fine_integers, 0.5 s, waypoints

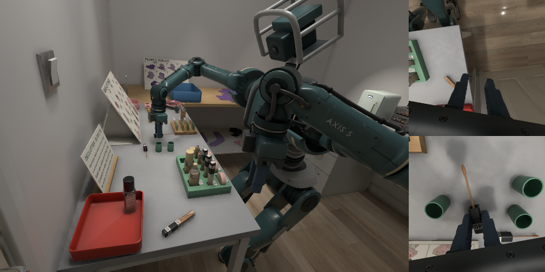R 448 -294 850, 0 0 -100, -23 97 0, 17. L 310 330 1034, 0 0 -100, 35 94 0, 28. Base. Camera 551 634 1305, -31 -85 -43, -95 29 11
44817,-29399,85008,-3620,31173,-29,1704,31010,33013,103441,5527,30909,-64,2831,0,0,0

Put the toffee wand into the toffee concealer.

46039,-16833,88889,-11990,29071,-21,1264,31021,33048,103421,5548,30885,-89,2831,-4,-9,3
